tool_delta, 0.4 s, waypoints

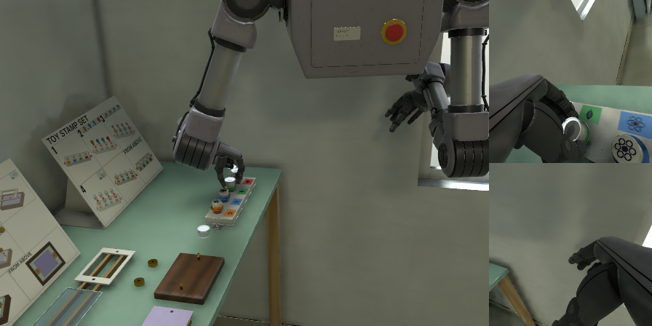R 404 528 1487, -57 82 10, 20 1 98, 96, tips 15 -12 123, 26 105 124, 5 106 125, -16 106 122, -40 102 103. L -73 701 1502, 0 100 0, -85 0 -53, 29, tips 15 -22 124, 22 -66 126, 5 -66 126, -12 -42 56, -28 -39 51. Base. Camera 759, -2 39 92, 100 4 0

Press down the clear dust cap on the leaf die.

R500500500 L501501495500500500505t500504500i500496499m500496500r500501501l500500501 B500500500
